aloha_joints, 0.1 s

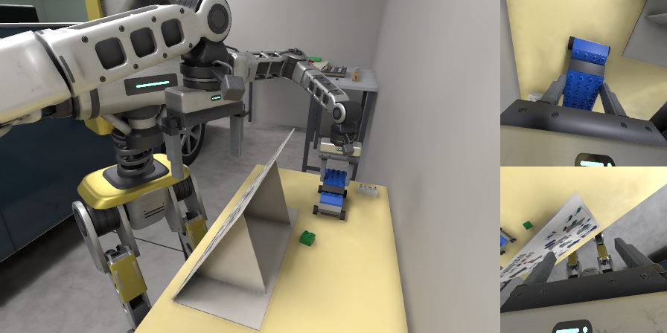R joints 100 22 -76 110 -75 103 -88, 338 -37 322, 0 0 -100, 0 -100 0, 110. L joints 85 89 -104 110 84 -72 -42, 336 435 102, 1 0 -100, -90 -44 -1, 63. Torso joints 411. Base. Camera 690 -303 532, -62 64 -45, 71 70 3
[1.487, 1.553, -1.810, 1.912, 1.461, -1.261, -0.736, 0.57, 1.743, 0.380, -1.318, 1.928, -1.304, 1.805, -1.541, 1.00, 0.411, 0.000, 0.000, 0.000]

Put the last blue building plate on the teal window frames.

[1.472, 1.548, -1.824, 1.901, 1.453, -1.237, -0.738, 0.46, 1.745, 0.374, -1.319, 1.918, -1.303, 1.808, -1.544, 1.00, 0.409, 0.000, 0.000, 0.000]
